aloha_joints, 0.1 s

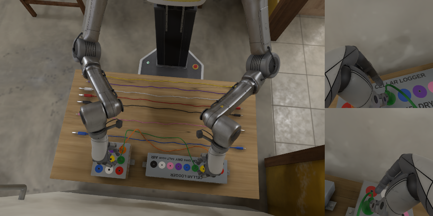R joints 36 24 -26 90 23 -71 52, 758 -174 126, 6 32 -95, 99 -17 0, 6, tips 16 36 134, 17 68 135, 7 48 68, -11 47 60. L joints 38 30 -37 88 26 -64 62, 761 165 102, 6 -32 -95, -98 -17 0, 8, tips 16 -33 133, 17 -67 135, 7 -48 69, -11 -46 62. Torso joints 831. Base. Camera 829 27 1045, -31 -4 -95, -10 99 -1
[0.668, 0.518, -0.647, 1.532, 0.451, -1.119, 1.075, 0.08, 0.016, -0.033, 0.133, 0.017, -0.067, 0.135, 0.007, -0.048, 0.069, -0.011, -0.046, 0.062, 0.627, 0.421, -0.454, 1.567, 0.407, -1.237, 0.911, 0.06, 0.016, 0.036, 0.134, 0.017, 0.068, 0.135, 0.007, 0.048, 0.068, -0.011, 0.047, 0.060, 0.831, 0.000, 0.000, 0.000]

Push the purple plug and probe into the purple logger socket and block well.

[0.681, 0.583, -0.660, 1.647, 0.463, -1.234, 1.092, 0.11, 0.015, -0.031, 0.134, 0.016, -0.070, 0.135, 0.007, -0.047, 0.076, -0.011, -0.045, 0.068, 0.630, 0.474, -0.449, 1.674, 0.418, -1.353, 0.901, 0.09, 0.015, 0.034, 0.133, 0.017, 0.068, 0.135, 0.007, 0.048, 0.072, -0.011, 0.044, 0.067, 0.832, 0.000, 0.000, 0.000]
